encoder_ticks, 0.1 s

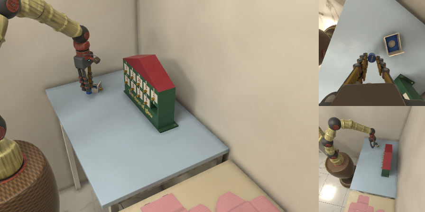R joints -16 12 21 97 0 51 -90, 562 147 84, 0 -1 -100, 96 28 -1, 28. Torso joints 129. Base. Camera -149 -967 881, 61 54 -59, 67 -74 1
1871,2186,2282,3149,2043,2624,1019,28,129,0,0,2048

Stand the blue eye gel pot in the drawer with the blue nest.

1847,2252,2258,3064,2046,2661,936,26,129,0,0,2048
